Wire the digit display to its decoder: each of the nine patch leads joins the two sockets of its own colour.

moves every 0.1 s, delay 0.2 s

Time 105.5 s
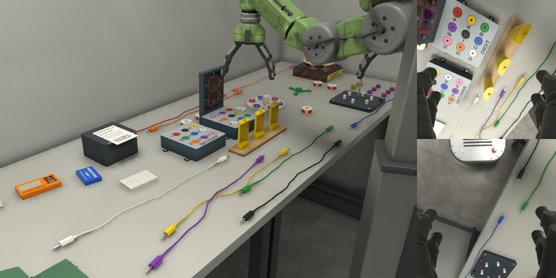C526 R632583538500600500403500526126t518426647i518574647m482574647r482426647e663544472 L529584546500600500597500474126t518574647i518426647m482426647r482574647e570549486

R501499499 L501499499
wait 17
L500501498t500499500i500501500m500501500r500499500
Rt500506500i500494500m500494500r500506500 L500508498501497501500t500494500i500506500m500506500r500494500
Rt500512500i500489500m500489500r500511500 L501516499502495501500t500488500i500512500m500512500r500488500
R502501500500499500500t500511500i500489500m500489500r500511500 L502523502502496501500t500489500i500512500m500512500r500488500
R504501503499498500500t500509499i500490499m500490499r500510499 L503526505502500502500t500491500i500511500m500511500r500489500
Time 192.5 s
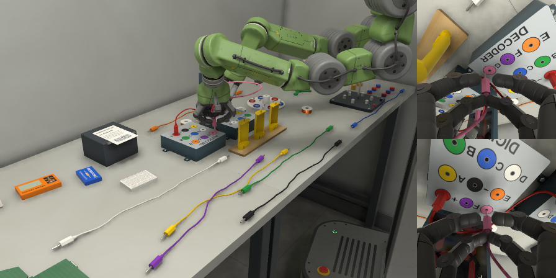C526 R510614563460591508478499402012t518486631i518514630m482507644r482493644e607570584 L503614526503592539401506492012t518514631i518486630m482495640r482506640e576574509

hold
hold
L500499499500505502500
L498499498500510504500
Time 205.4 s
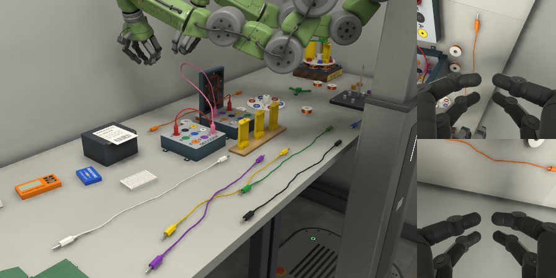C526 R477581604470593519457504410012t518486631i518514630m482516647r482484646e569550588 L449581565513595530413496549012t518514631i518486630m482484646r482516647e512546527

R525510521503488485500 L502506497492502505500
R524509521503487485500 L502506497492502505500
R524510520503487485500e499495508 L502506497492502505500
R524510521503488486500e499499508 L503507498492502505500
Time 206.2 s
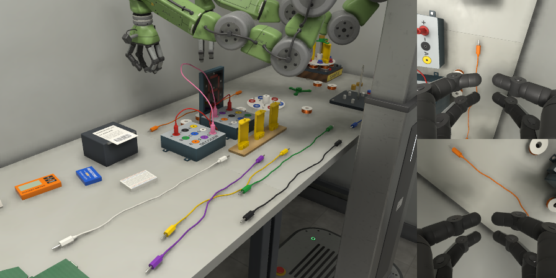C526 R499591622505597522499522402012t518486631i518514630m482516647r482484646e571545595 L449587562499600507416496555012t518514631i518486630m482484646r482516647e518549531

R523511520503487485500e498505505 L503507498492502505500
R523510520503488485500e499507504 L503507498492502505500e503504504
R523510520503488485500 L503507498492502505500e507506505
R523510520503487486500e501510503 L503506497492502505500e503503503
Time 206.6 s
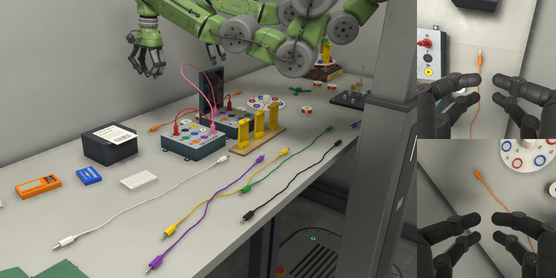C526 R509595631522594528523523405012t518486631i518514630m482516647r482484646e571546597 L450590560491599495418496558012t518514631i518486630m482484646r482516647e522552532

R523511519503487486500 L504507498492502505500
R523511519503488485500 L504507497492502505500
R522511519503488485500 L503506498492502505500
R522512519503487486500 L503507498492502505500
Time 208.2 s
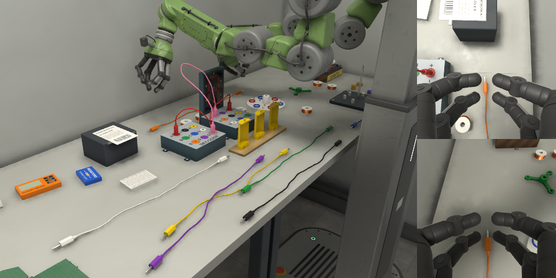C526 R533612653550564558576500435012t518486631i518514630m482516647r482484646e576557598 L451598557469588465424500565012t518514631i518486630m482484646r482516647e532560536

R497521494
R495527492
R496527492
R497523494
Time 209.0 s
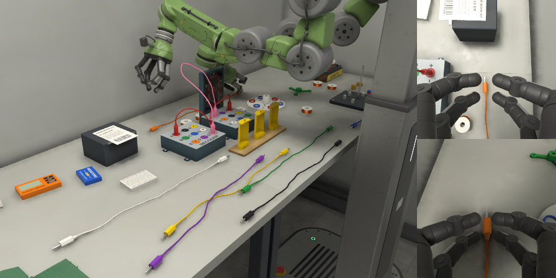C526 R529630648550564558576500435012t518486631i518514630m482516647r482484646e570565597 L451598557469588465424500565012t518514631i518486630m482484646r482516647e532560536

Re501510500
Re500507501
Re499505500
R502499499500501500500e499504501 Le499499501
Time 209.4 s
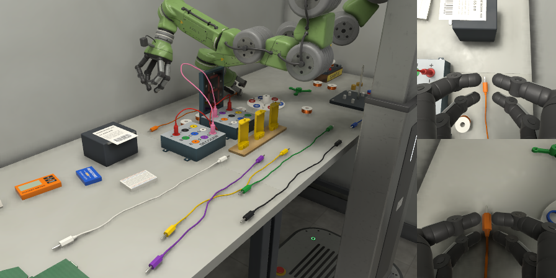C526 R529631648550564558576500435012t518486631i518514630m482516647r482484646e570567597 L451598557469588465424500565012t518514631i518486630m482484646r482516647e532560536

hold
R501499500m500492500r500510499
Rm500490499r500518493
Rm500483492
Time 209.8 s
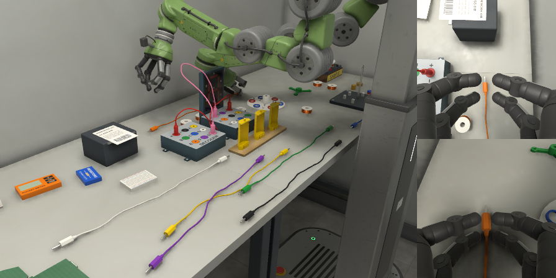C526 R529631648550564558575500434012t518486631i518514630m482516647r482484646e570569597 L451598557469588465424500565012t518514631i518486630m482484646r482516647e532560536

Rr500511494
Rm500489493r500507496
hold
hold
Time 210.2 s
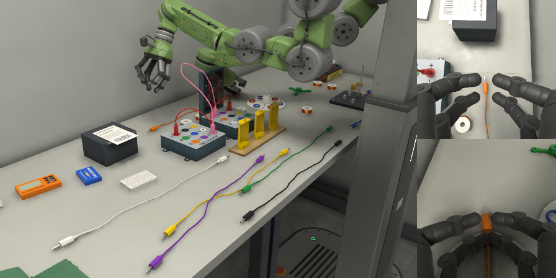C526 R529631648550564558575500434012t518486631i518514630m482508644r482496642e570568597 L451598557469588465424500565012t518514631i518486630m482484646r482516647e532560536

hold
hold
hold
R502490500498500501500
R503481501497500502500 L499497498499500501500
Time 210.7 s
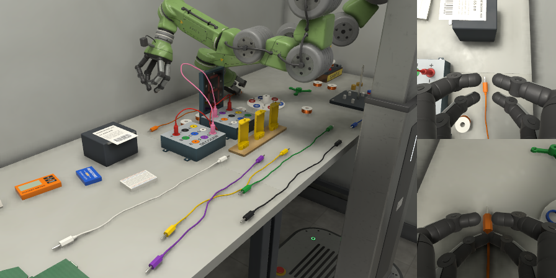C526 R529631648550564558575500434012t518486631i518514630m482508644r482496642e570568597 L451598557469588465424500565012t518514631i518486630m482484646r482516647e532560536

R506473504496500504500 L493492490497501503500
R509468507496500504500 L486486482495503505500
R511465509496500504500 L479480475493504507500
R511466510496500503500 L475477471492504509500
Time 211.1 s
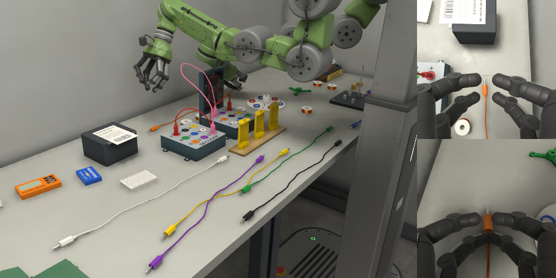C526 R530624649548568555576500435012t518486631i518514630m482508644r482496642e574567597 L449597555467587463425500566012t518514631i518486630m482484646r482516647e532560536

R509468508495500503500 L474478471491504510500
R505471504495500503500 L477481474490505510500
R496478495495501504500 L483488480489506511500
R489484485494501505500 L491496488489506512500
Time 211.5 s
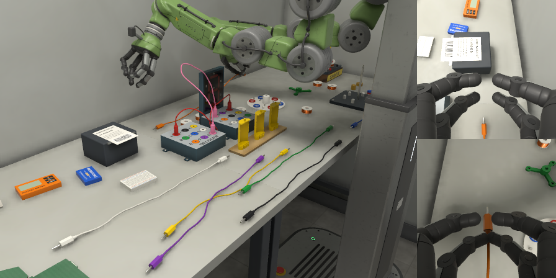C526 R533610652543575551576500435012t518486631i518514630m482508644r482496642e581561599 L438588544455578456429499570012t518514631i518486630m482484646r482516647e530560533

R485490481494500505500 L501503500490505511500
R486495483494500505500 L509508510491504510500
R496498494495500504500 L518511519493503508500
R507499507497500503500 L524512527495503505500
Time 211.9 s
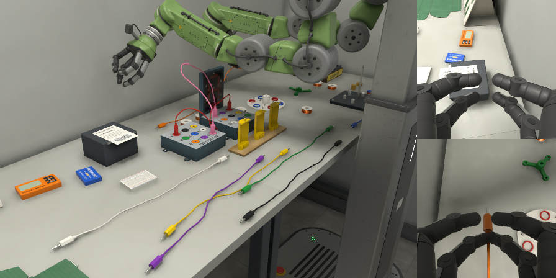C526 R529603647538581544576500435012t518486631i518514630m482508644r482496642e580556599 L433585538440562450435499576012t518514631i518486630m482484646r482516647e534566531

R518500521498500501500 L530510534497502503500
R525500529499500501500 L533510538
R528499532 L534510539499500501500
R528499532500500500500 L534510539
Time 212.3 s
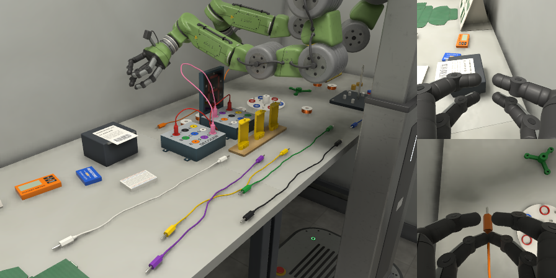C526 R532603651534585539576500435012t518486631i518514630m482508644r482496642e584558602 L444591551433552448439499579012t518514631i518486630m482484646r482516647e543571534

R528500531 L534511539499500500500
R528500531500500500500 L534510539
R527499531 L534510539500500500500
R527499531500500500500 L534510539500500500500
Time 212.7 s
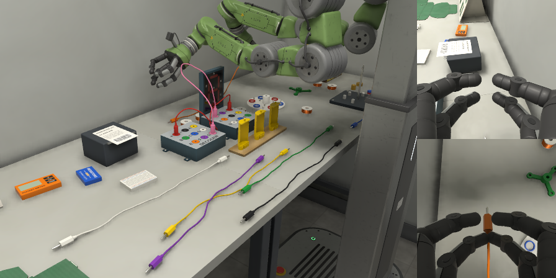C526 R542603663534586539576500435012t518486631i518514630m482508644r482496642e590560605 L457595566432551447439500579012t518514631i518486630m482484646r482516647e546571538

R527499531 L534510539
R528500531500500500500 L534510539499500500500
R528499531 L533510539499500501500
R527500530500500501500 L533510538
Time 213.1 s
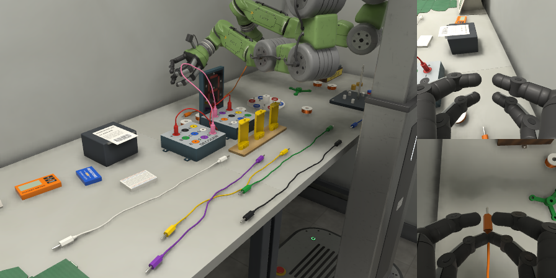C526 R555603679533586538576500435012t518486631i518514630m482508644r482496642e597563611 L473600586432550447439500579012t518514631i518486630m482484646r482516647e549569550

R525499528 L533510537500501500500e507488530
R523499525500500500500 L531511535
R516499517 L525511528
R507499506500500500500 L519512521
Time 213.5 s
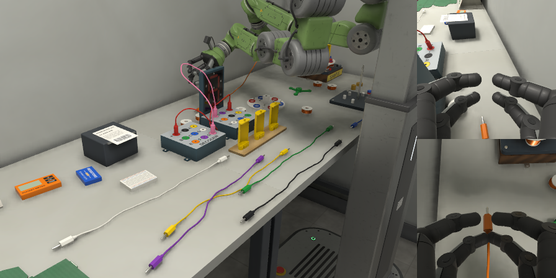C526 R565603690533587538576500435012t518486631i518514630m482508644r482496642e601564615 L486604601431548447439500579012t518514631i518486630m482484646r482516647e552566560

R495498493 L511514512501500500500
R488498484 L505513504
R490499486 L501508499
Le499508501
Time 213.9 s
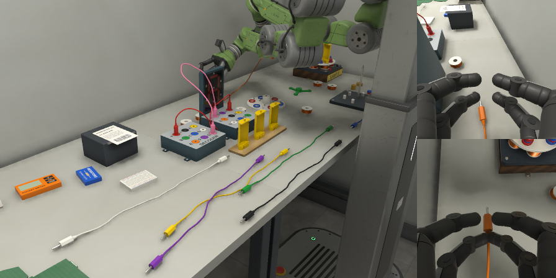C526 R569603694532587537576500435012t518486631i518514630m482508644r482496642e602564616 L495610611431548447439500579012t518514631i518486630m482484646r482516647e554564570

hold
hold
hold
hold
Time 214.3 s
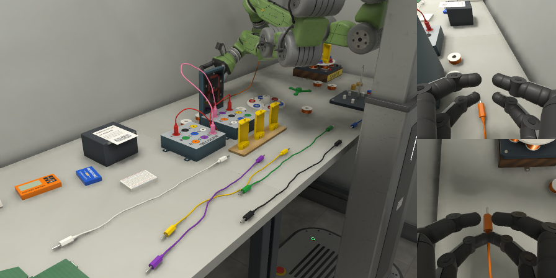C526 R566603691533587538576500435012t518486631i518514630m482508644r482496642e601564615 L495612611431549447439500579012t518514631i518486630m482484646r482516647e554566570

R499499497
R498498497 L499499498
hold
L500499498
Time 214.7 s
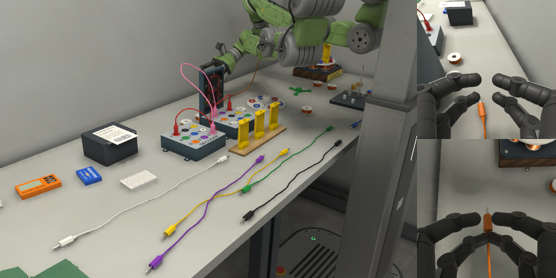C526 R566603691533587538576500435012t518486631i518514630m482508644r482496642e601564615 L495612611431549447439500579012t518514631i518486630m482484646r482516647e554566570

hold
hold
L502506499
L504514500
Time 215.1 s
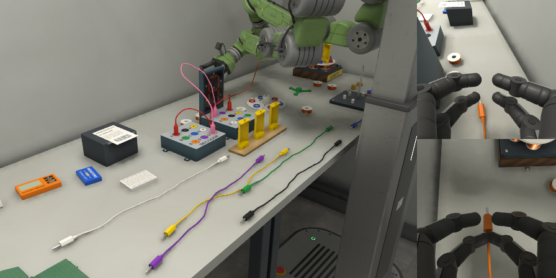C526 R566603691533587538576500435012t518486631i518514630m482508644r482496642e601563615 L495612611431549447439500579012t518514631i518486630m482484646r482516647e554566570

L506523501
L508528502500501500500
L508527502
L506522502
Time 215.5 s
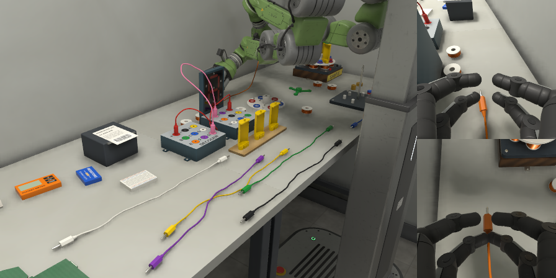C526 R566603691533587538576500435012t518486631i518514630m482508644r482496642e601563615 L497621612430548447439500580012t518514631i518486630m482484646r482516647e555570572

L504519501
L503515500
L501508499
hold
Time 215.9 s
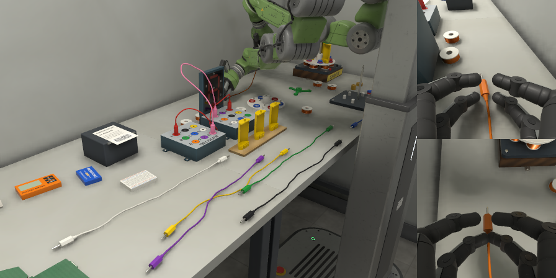C526 R566603691533587538576500435012t518486631i518514630m482508644r482496642e601563615 L499630613430548447440500580012t518514631i518486630m482484646r482516647e555572575

L500499499
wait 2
Lm500510499r500492500
Lm500517494r500483493
Lr500484493
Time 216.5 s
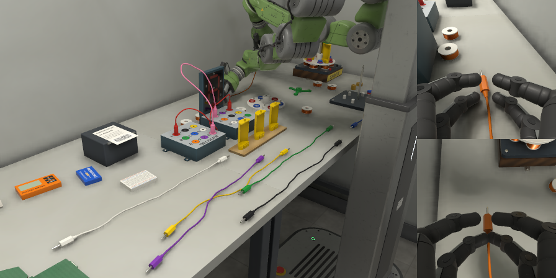C526 R566603691533587538576500435012t518486631i518514630m482508644r482496642e601563615 L499631613430548447440500580012t518514631i518486630m482484646r482516647e555572575

hold
hold
hold
hold
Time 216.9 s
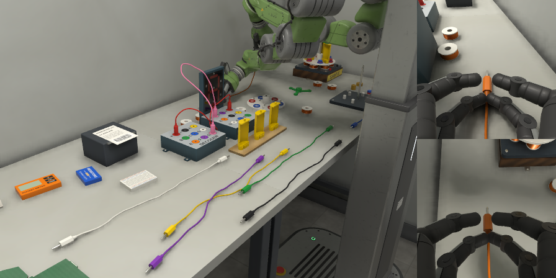C526 R566603691533587538576500435012t518486631i518514630m482508644r482496642e601563615 L499631613430548447440500580012t518514631i518486630m482493644r482508644e555572575

hold
hold
hold
L500491498502499499500
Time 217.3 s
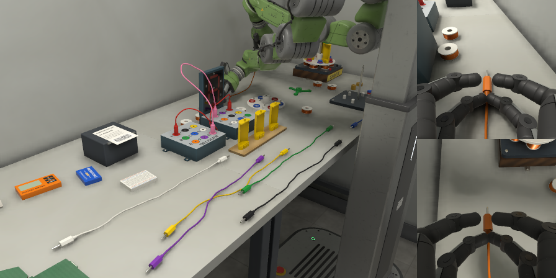C526 R566603691533587538576500435012t518486631i518514630m482508644r482496642e601563615 L499631613430548447440500580012t518514631i518486630m482493644r482508644e555572575

R500498499 L499481498505498497500
R497491499500502502500 L496469498508497495500
R493483500499504504500 L492460499510496495500
R490476502499505505500 L489454501510496495500
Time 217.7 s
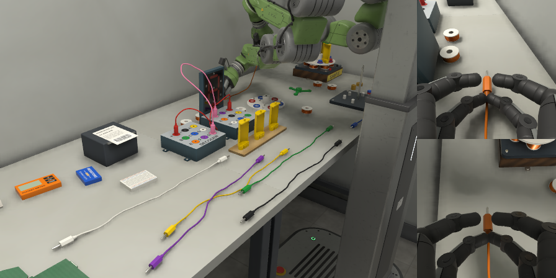C526 R566603691532587537576500435012t518486631i518514630m482508644r482496642e601563615 L499626613433553449438498579012t518514631i518486630m482493644r482508644e555572573

R489473503498506506500 L488453502510496494500
R488471504498506507500 L487452502510496494500
R487470504499506507500 L487452502510496494500
R487470503499507507500 L487452503510496494500
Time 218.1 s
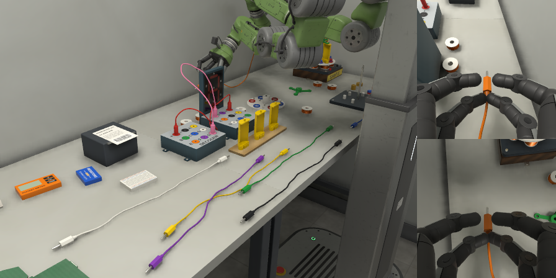C526 R561592692528590533570504429012t518486631i518514630m482508644r482496642e597557619 L494607615441567455434492574012t518514631i518486630m482493644r482508644e552565568

R488469503498507507500 L487452503510496494500
R488470503498506507500 L487452502510496494500
R487470503498506507500 L487452502511496494500
R487470503498506507500 L487452502511496494500
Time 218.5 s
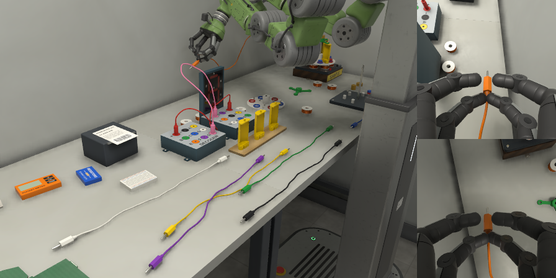C526 R554578695521594528561510421012t518486631i518514630m482508644r482496642e593545625 L488584617451580464428487568012t518514631i518486630m482493644r482508644e545550568

R488472503499506507500 L488456502510496495500
R493482501500504504500 L492472501506497497500
R498493499
L501499498
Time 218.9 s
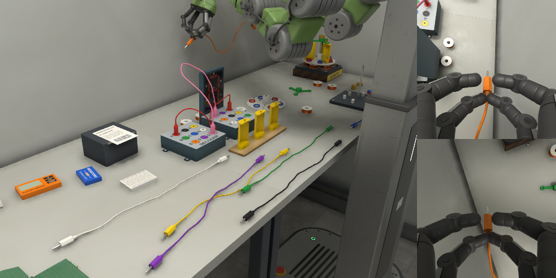C526 R549568696515596525553513416012t518486631i518514630m482508644r482496642e590538629 L483567618459587473424483562012t518514631i518486630m482494644r482508644e541539569

hold
hold
hold
hold
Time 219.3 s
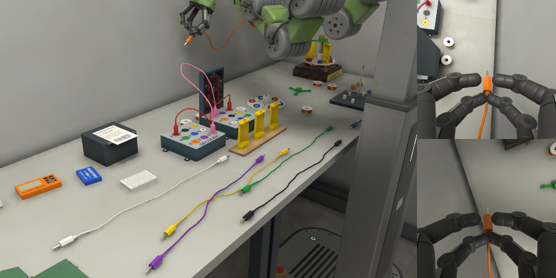C526 R549568696515596525553513416012t518486631i518514630m482508644r482496642e590537629 L483567618459587473423484562012t518514631i518486630m482494644r482508644e540537569

hold
hold
hold
hold
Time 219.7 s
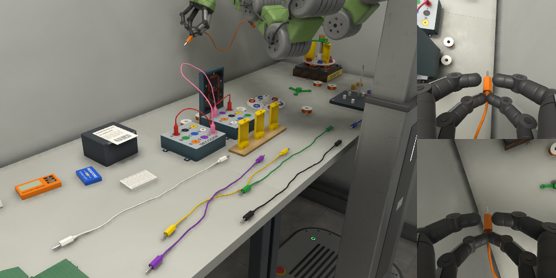C526 R549568696515596525553513416012t518486631i518514630m482508644r482496642e590537629 L483567618459587473423484562012t518514631i518486630m482494644r482508644e540537569

hold
hold
hold
B499500500
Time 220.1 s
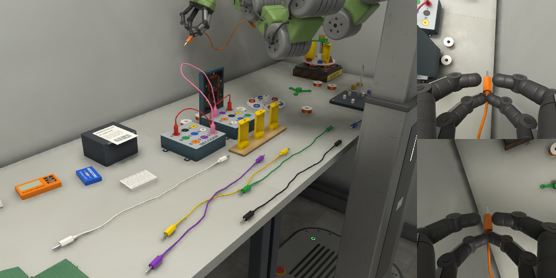C526 R549568696515596525553513416012t518486631i518514630m482508644r482496642e590537629 L483567618459587473423484562012t518514631i518486630m482494644r482508644e540537569

B490500500
B476499500
R504497496500500501500 B462498499
B452498499
